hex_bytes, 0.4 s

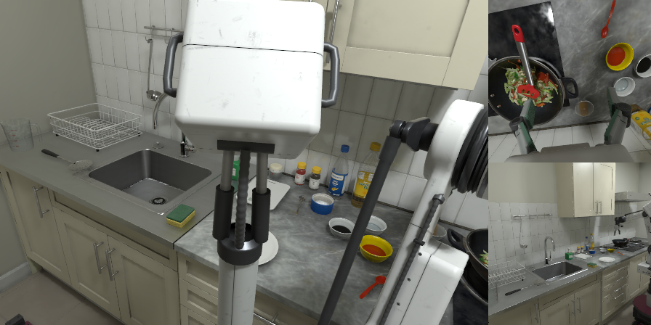R 654 472 730, 0 100 0, -87 0 49, 126. Base. Camera 1571, 2 44 90, 100 -6 0

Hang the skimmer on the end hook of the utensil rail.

A52A5E7F6800801A7E2A8800800800
